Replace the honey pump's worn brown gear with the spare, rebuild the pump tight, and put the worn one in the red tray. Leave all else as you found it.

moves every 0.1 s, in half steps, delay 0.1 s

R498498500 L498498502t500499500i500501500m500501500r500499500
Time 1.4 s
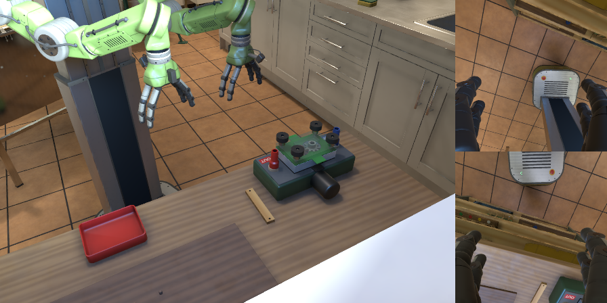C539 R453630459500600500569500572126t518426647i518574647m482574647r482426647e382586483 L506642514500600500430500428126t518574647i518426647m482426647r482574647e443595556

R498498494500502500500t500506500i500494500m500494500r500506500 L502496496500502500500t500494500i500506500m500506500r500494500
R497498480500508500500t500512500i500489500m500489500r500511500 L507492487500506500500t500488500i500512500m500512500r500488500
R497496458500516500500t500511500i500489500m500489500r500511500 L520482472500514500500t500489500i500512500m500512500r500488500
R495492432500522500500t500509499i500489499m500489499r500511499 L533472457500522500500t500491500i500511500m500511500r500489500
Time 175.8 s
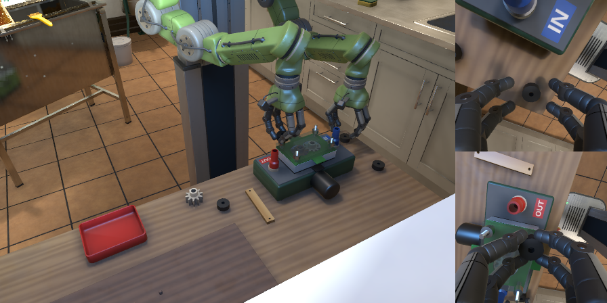C539 R532640441500600500420500560007t519489646i518512645m482512646r482488645e475593491 L585659474500600500422500563044t518530647i518470647m482470647r482530647e550609542

R498498502500394500500e502500500
R500498504500392500500e502500500
R500498504500392500500e500500500
R498498502500392500500e502500500
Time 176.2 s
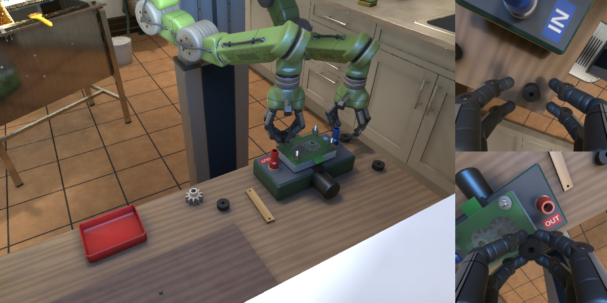C539 R532640441500600500401500485007t519489646i518512645m482512646r482488645e475593491 L585659474500600500422500563044t518530647i518470647m482470647r482530647e550609542

R498498502500392500500e502502500
R498498502500396500500t500505498i500493497m500492497r500508497
R498498502500410500500t500502499i500497499m500497499r500503499
R498498502500430500500t500499500i500501500m500501500r500499500
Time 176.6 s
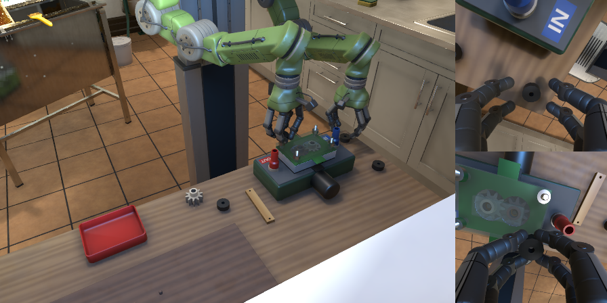C539 R532640441500600500438500421007t519489646i518512645m482513646r482488646e475591491 L585659474500600500422500563044t518530647i518470647m482470647r482530647e550610542

R498498502500460500500t500498500i500501500m500501500r500499500
Rt500498500i500502500m500502500r500498500
Rt500497500i500502500m500502500r500498500
Rt500494500i500505500m500506500r500494500
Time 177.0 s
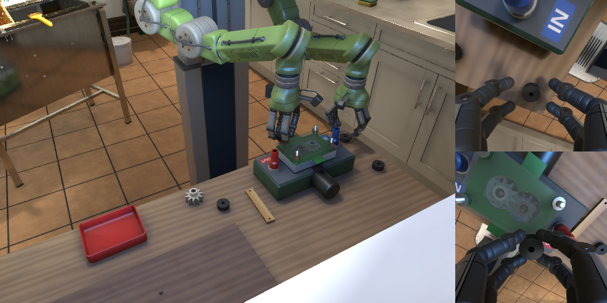C539 R532640441500600500453500412012t519486646i518515646m482515646r482486646e475590492 L585659474500600500422500563044t518530647i518470647m482470647r482530647e550610542

R498500502500502500500t499494500i500507500m500507500
R498500502500522500500t499495501i500505501
R498498502500550500500m500503501r500497501
R498498502498576500500
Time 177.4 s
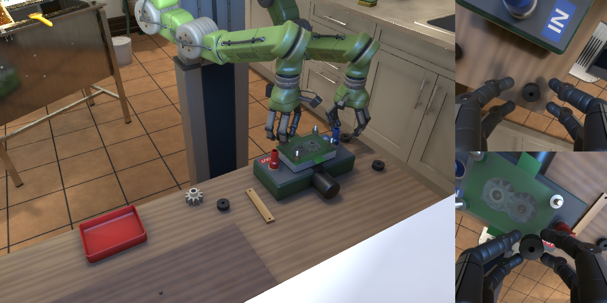C539 R532640441500600500438500422025t518480647i518521646m482521646r482480646e475591491 L585659474500600500422500563044t518530647i518470647m482470647r482530647e550610542

R500498500498596500500
R500498500500606500500
R498498502500608498500
R498500502498606498500
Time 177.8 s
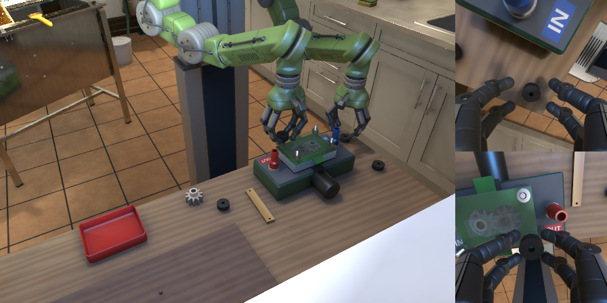C539 R532640441500600500401500486025t518479647i518521647m482521647r482479647e476596491 L585659474500600500422500563044t518530647i518470647m482470647r482530647e550610542

R498500502500606500500
R498498502500608500500
R498498502500608500500e504506498
R498500502500608500500
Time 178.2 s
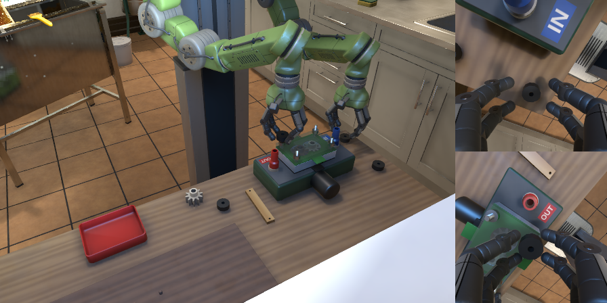C539 R532640441500600500421500561025t518479647i518521647m482521647r482479647e476599490 L585659474500600500422500563044t518530647i518470647m482470647r482530647e550609542

R498500500500608500500e502502498
R500500502500606500500e500492500 Le502506498
R500498502500606500500
R498498502498608500500e502502500
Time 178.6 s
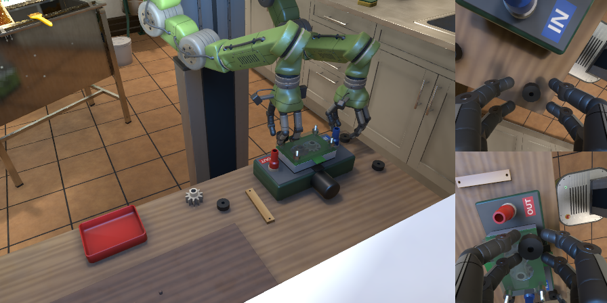C539 R532640441500600500489500599025t518479647i518521647m482521647r482479647e477599490 L585659474500600500422500563044t518530647i518470647m482470647r482530647e550610542

R498498500498608500500e500500500
R498500502500608500500e500500500
R498500502500608498500e500500498
R498498502500608498500e500500500
